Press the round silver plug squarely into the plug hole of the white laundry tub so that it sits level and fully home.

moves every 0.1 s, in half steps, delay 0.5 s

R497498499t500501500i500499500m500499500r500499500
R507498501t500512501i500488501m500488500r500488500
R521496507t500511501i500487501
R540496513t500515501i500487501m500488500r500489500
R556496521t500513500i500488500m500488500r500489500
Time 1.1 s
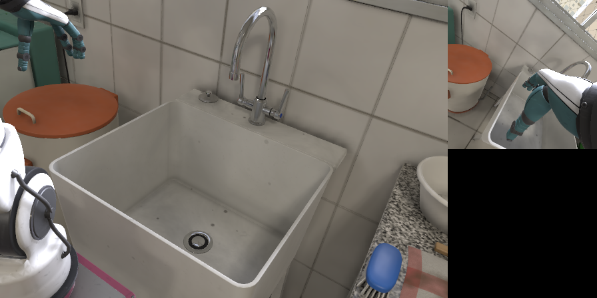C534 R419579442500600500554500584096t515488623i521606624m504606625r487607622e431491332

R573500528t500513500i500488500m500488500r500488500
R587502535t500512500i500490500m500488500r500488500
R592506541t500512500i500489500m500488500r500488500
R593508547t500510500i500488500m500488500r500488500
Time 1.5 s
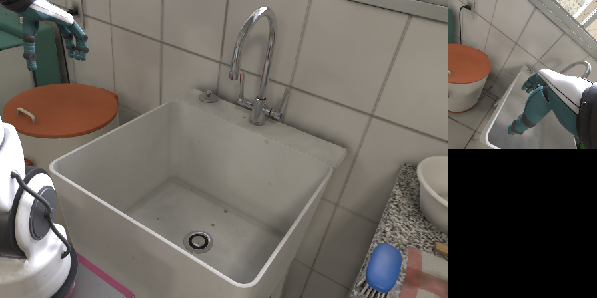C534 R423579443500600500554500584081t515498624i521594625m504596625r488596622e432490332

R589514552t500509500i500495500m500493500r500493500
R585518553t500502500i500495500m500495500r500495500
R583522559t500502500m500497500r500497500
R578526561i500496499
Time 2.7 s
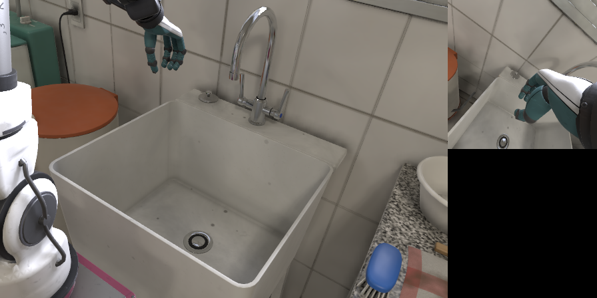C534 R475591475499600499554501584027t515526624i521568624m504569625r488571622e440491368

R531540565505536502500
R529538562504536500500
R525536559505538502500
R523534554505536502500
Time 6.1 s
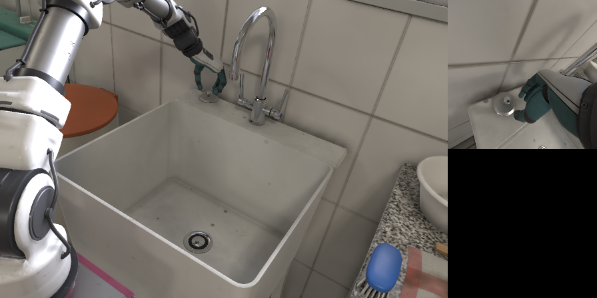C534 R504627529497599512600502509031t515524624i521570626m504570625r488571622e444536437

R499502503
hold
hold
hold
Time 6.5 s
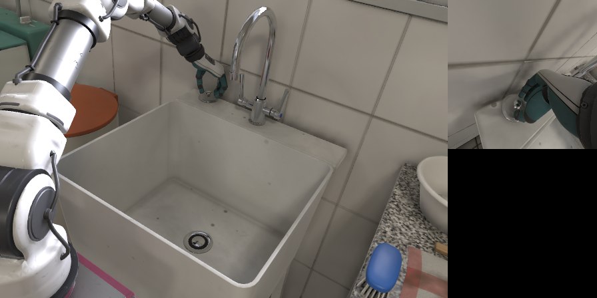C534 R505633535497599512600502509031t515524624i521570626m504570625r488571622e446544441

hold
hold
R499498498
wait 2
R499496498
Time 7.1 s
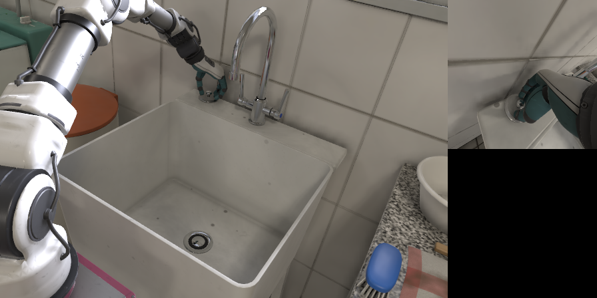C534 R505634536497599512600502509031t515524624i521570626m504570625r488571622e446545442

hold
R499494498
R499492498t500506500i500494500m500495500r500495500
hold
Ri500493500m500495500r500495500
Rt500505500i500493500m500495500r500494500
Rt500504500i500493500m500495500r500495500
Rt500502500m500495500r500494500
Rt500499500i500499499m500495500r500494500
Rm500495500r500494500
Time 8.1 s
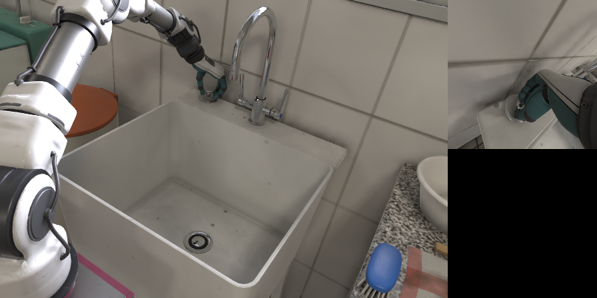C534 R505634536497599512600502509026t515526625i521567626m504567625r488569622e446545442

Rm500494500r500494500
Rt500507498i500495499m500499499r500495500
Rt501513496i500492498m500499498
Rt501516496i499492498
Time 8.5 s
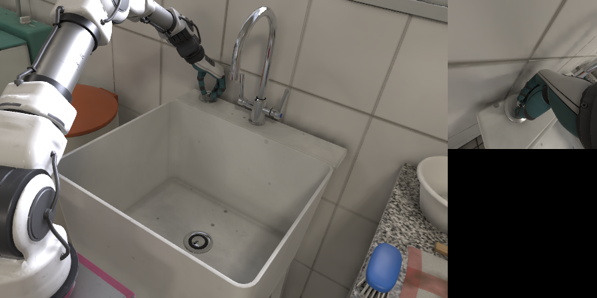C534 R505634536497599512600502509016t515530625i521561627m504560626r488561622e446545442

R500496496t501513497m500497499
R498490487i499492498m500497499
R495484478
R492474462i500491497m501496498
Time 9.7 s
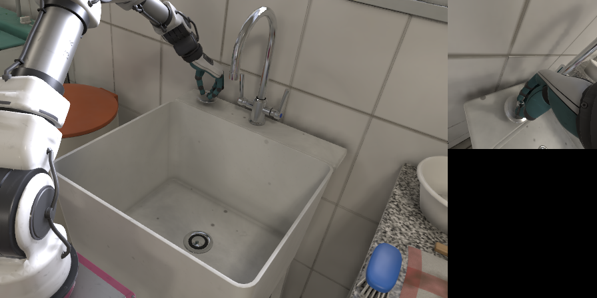C534 R504628523497599512600501509013t514531625i522560626m504558625r488552622e442532434

R510572419
R511582425
R513586433
R513590437
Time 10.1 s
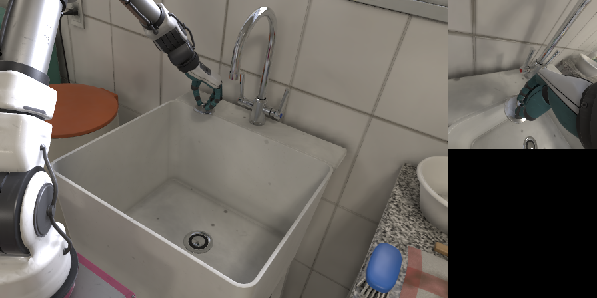C534 R503628501497599513600501509012t515531624i522560626m504558625r488552622e436520424

R514592439
R514592444t502514496m500496498
R515594445t502511497i499491497m500497499
R516594447e479612556
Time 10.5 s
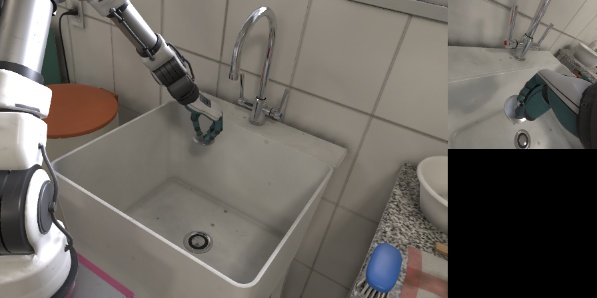C534 R505644483497599512600502509012t515531624i522560626m504558625r488552622e430523427

R514594448e482618549
R513582455t502512497e489606537
R511570463e496592527
R508554471e498570519
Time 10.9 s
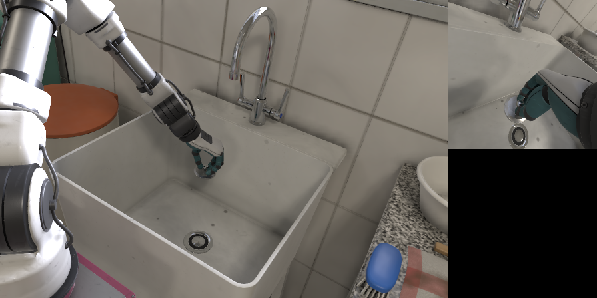C534 R508665470497599512600502509012t515531624i522560626m504558625r488552622e424540439

R505536479e499550512
R503516487
hold
hold
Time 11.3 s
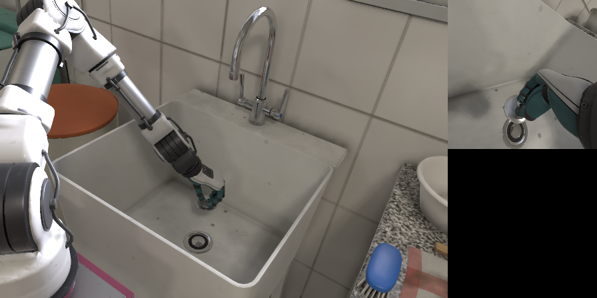C534 R511685460497599512600502509012t515531624i522560626m504558625r488552622e420564449

hold
hold
hold
R500498500
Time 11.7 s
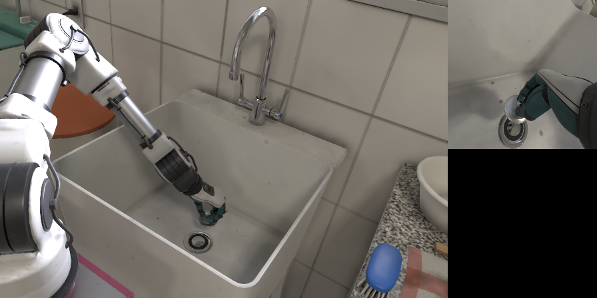C534 R513694455497599512600502509013t515531624i522560626m504558625r488552622e420575452

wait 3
R493506490
R486520480
R482536473
R480548470
R483546475e479562502
R489540483e483554502
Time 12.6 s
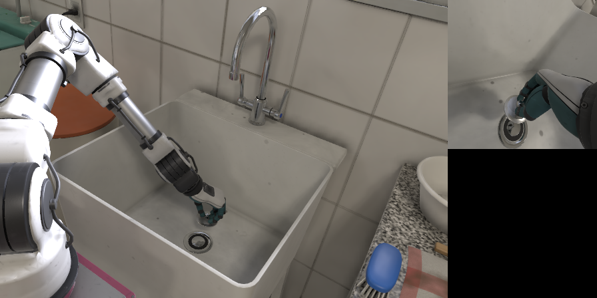C534 R513694455497599512600501509013t515531624i522560626m504558625r488552622e420575452

R495532489e491542500
R497524495
R497518499
R498512501
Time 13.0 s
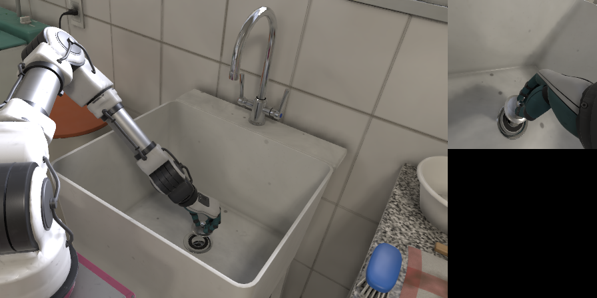C534 R510702450497599512600502509013t515531624i522560626m504558625r488552622e416584453

R499510498
R499508498
R499510498i499490497
R499514498t502514496i499489496
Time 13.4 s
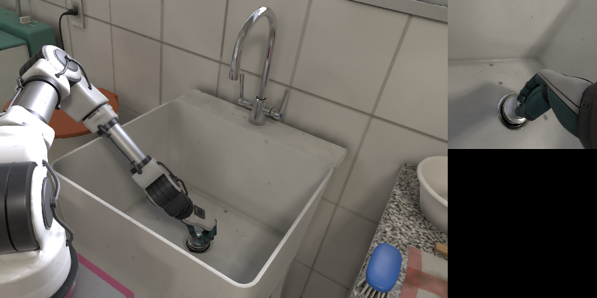C534 R508709448497599512600501509013t515531624i522560626m504558625r488552622e414594453

R499514498t501515496i499488496m500497499
R496518497t501517495m500498500
Ri499492497
hold
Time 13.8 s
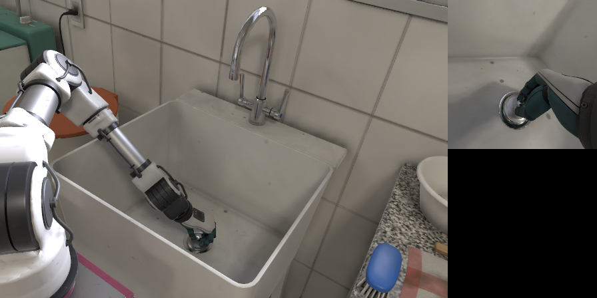C534 R508712448498599512600501509012t515531624i522559626m504557625r488552622e414596453

hold
R496510497
R496502497t500513497i499494498m500498500
R498498496t500504499i500498499m500499500
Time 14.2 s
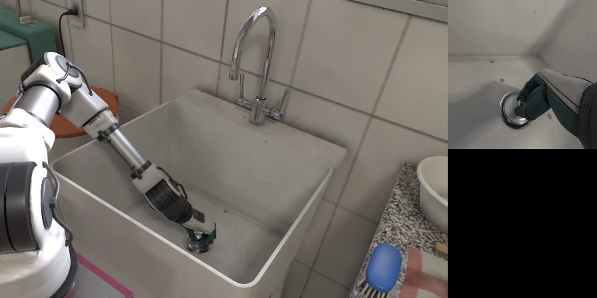C534 R508713448498599512600501509011t516530625i522557625m504556624r488552622e414597453

R499496498t500498500i500501500m500501500r500501500
R499496498t500496500i500502500m500503500r500503500
Rt500495500i500504500m500505500r500506500
R499494498t500484499i500519499m500517500r500525500
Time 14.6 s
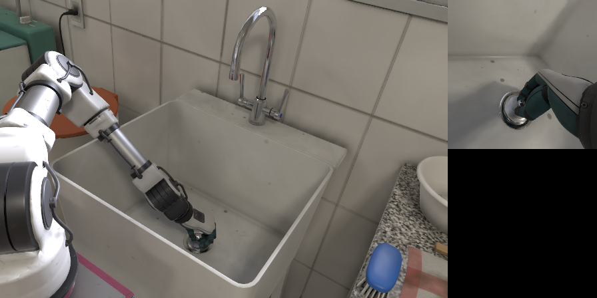C534 R508713448497599512600501509011t516531624i522558625m504556624r488552622e415597453

R500492500t500485500i500521500m500522501r500522500
R500484500i499516500m500516501
R499470498t499496500m500509501r500509499e497478499
R499452498e496458497
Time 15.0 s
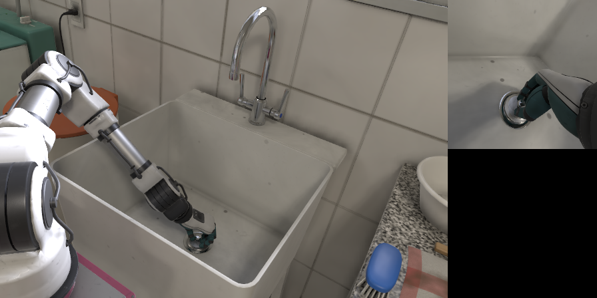C534 R508713448497599512600501509016t516528625i522560626m504558624r488554622e414596453

R496436497e498438496
R496412496e500412491
R497396495e501394484
R495390491e502384477
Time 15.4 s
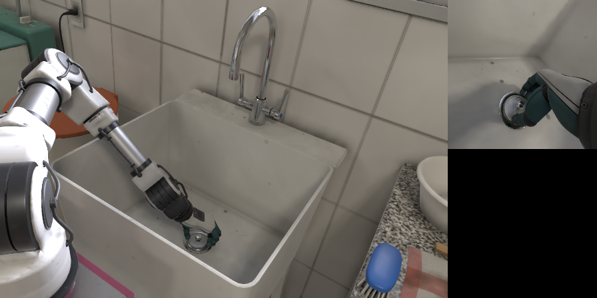C534 R508710448497599512600501509051t516513625i521580626m504578625r487577622e415595453

R495388489e502378468
R493396490e502386463
R494412492e503402462
R496434493e503426467
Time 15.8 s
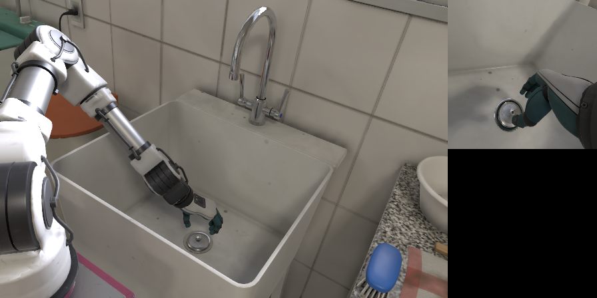C534 R507695447498599512600501509052t515513624i521581625m504580625r487581621e414582452

R497454495e503448476
R498474496e502472486
hold
hold
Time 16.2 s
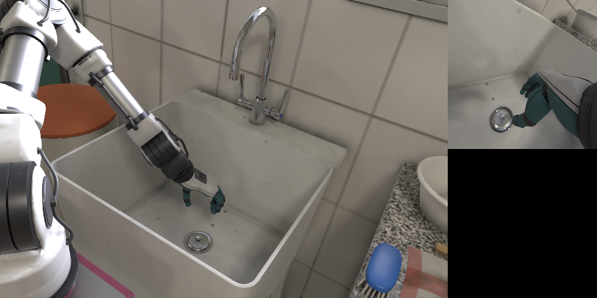C534 R506673445498599512600501509052t515513624i521581625m504580625r487581621e413557446

hold
hold
hold
hold
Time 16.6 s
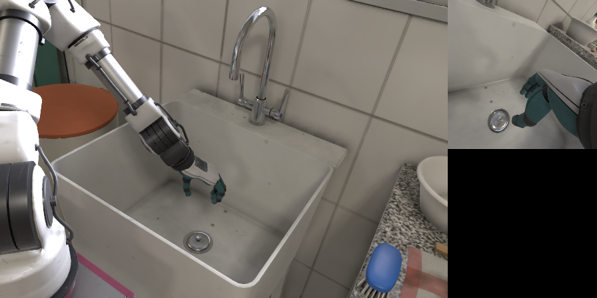C534 R506665445497599512600501509052t515513624i521581625m504580625r487581621e414546440

hold
hold
hold
hold
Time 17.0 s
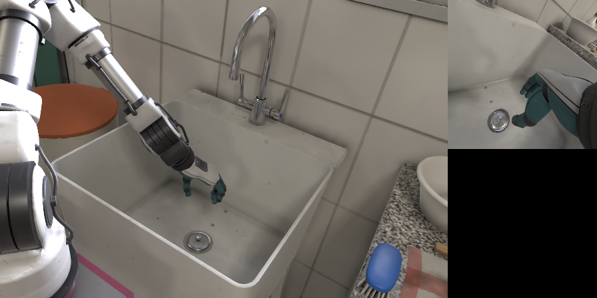C534 R506665445497599512600501509052t515513624i521581625m504580625r487581621e414546440

hold
hold
hold
hold
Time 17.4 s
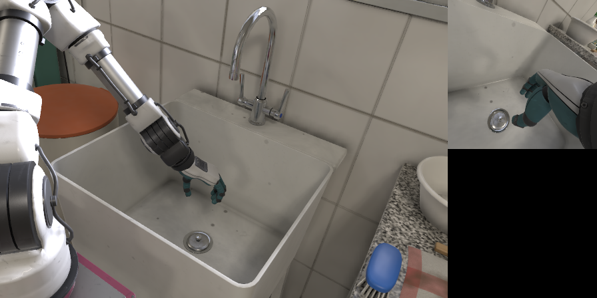C534 R506665445497599512600501509052t515513624i521581625m504580625r487581621e414546440

done
